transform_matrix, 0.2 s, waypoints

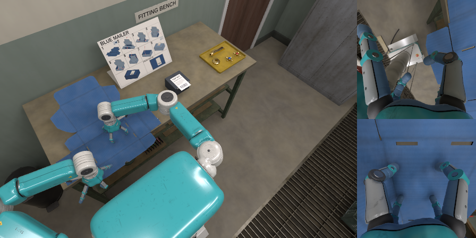R 507 -44 854, 0 1 -100, -71 70 0, 93, tips 0 -53 123, 54 0 122, 0 53 123, -52 0 123. L 298 152 915, -3 12 -99, 92 38 2, 37, tips 0 26 111, 95 0 110, 0 -24 111, -92 0 112. Base. Camera -71 19 1820, 39 -35 -85, -63 -78 3
right matrix: -0.701 -0.714 0.004 0.507 -0.714 0.701 0.007 -0.044 -0.008 0.002 -1.000 0.854; gripper: 0.093; thumb: 0.000 -0.053 0.123; index: 0.054 0.000 0.122; middle: 0.000 0.053 0.123; ring: -0.052 0.000 0.123
left matrix: -0.384 0.923 -0.027 0.298 0.915 0.384 0.125 0.152 0.126 0.023 -0.992 0.915; gripper: 0.037; thumb: 0.000 0.026 0.111; index: 0.095 0.000 0.110; middle: 0.000 -0.024 0.111; ring: -0.092 0.000 0.112
base: 0.000 0.000 0.000

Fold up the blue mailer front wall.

right matrix: -0.697 -0.717 0.018 0.507 -0.717 0.697 0.007 -0.045 -0.018 -0.008 -1.000 0.842; gripper: 0.092; thumb: 0.000 -0.052 0.123; index: 0.052 0.000 0.123; ring: -0.053 0.000 0.123
left matrix: -0.507 0.861 -0.029 0.266 0.858 0.508 0.071 0.115 0.076 0.011 -0.997 0.854; thumb: 0.000 0.025 0.111; index: 0.096 0.000 0.108; middle: 0.000 -0.025 0.111; ring: -0.096 0.000 0.108
base: 0.000 0.000 0.001
